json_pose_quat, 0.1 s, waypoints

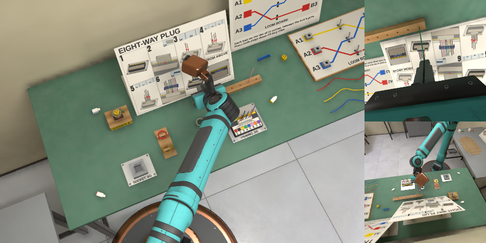R 583 -182 144, 70 17 -69, -25 97 -2, 1. Camera -30 -27 1392, 37 -5 -93, -14 -99 0
{"arm": {"position": [0.583, -0.182, 0.144], "rotation": [0.390, -0.122, 0.912, 0.040], "gripper": 0.001}}

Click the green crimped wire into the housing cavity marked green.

{"arm": {"position": [0.581, -0.186, 0.172], "rotation": [0.387, -0.123, 0.913, 0.042], "gripper": 0.000}}
